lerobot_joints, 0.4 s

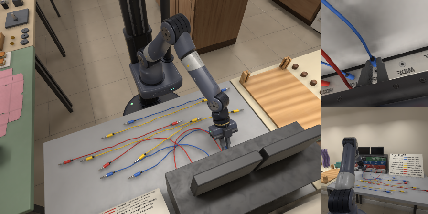R joints -16 44 76 -21 27 34, 677 141 44, 58 0 -81, 2 100 1, 12. Torso joints 387. Base. Camera 927 -212 886, -56 16 -82, 36 93 -6
{"j1.pos": -16.1, "j2.pos": 44.4, "j3.pos": 76.2, "j4.pos": -21.4, "j5.pos": 26.6, "j6.pos": 33.6, "grip.pos": 11, "t1.pos": 387.0, "forward.pos": 0.0, "left.pos": 0.0, "turn_left.pos": 0.0}

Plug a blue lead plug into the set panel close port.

{"j1.pos": -14.8, "j2.pos": 45.8, "j3.pos": 73.5, "j4.pos": -19.1, "j5.pos": 27.4, "j6.pos": 30.3, "grip.pos": 0, "t1.pos": 387.0, "forward.pos": 0.0, "left.pos": 0.0, "turn_left.pos": 0.0}
